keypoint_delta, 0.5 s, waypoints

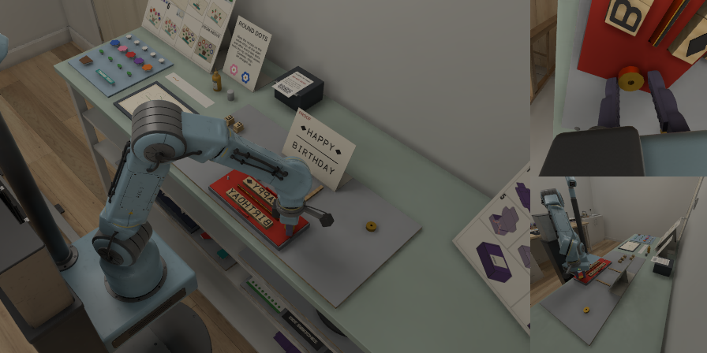R 62 1038 763, 1 100 0, 18 0 98, 31. Camera 1087, 0 74 67, 100 0 0

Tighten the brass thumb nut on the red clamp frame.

R492501506480500528520500471
